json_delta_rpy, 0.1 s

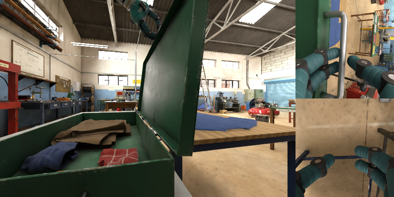R 242 -480 39, 1 0 -100, 0 100 0, 29, tips 0 -23 145, 12 22 147, -12 23 146. L 651 -171 507, 31 -82 -49, 1 -51 86, 8, tips 0 12 144, 12 -14 146, -12 -11 146. Base. Head -12 0. Camera 181 -19 204, 98 -21 0, -21 -98 0

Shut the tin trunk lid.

{"left": {"grip": 0.10, "thumb": {"thumb_x": 0.0, "thumb_y": -3.3, "thumb_z": -0.8}, "middle": {"middle_x": 0.0, "middle_y": 7.7, "middle_z": 0.0}}}
